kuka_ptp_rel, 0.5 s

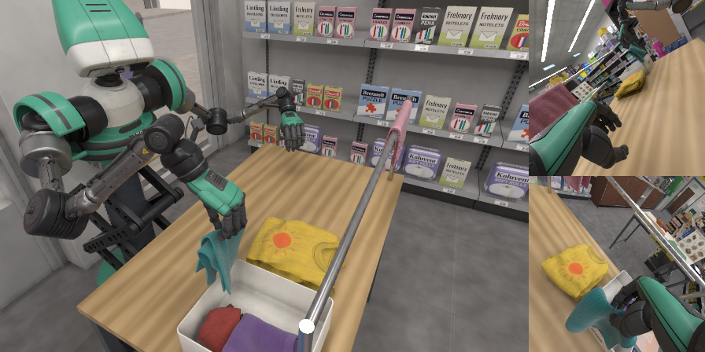R joints 80 35 -32 83 54 -99 9, 629 -235 235, -13 -4 -99, 95 29 -13, 6, tips 13 37 123, 21 58 125, 4 60 126, -12 54 122, -28 56 109. L joints 25 41 17 96 92 -84 -53, 527 335 118, 24 -34 -91, -52 74 -42, 33, tips 15 -23 125, 21 -71 125, 4 -71 125, -13 -72 122, -28 -73 110. Torso joints 171. Base. Camera 931 -619 666, -39 74 -55, 89 46 -2

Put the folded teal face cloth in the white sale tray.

R: PTP_REL {A1 4.20, A2 -2.21, A3 -1.71, A4 -10.05, A5 -6.94, A6 1.85, A7 5.70}
R: GRIP(0.0)
L: GRIP(33.0)
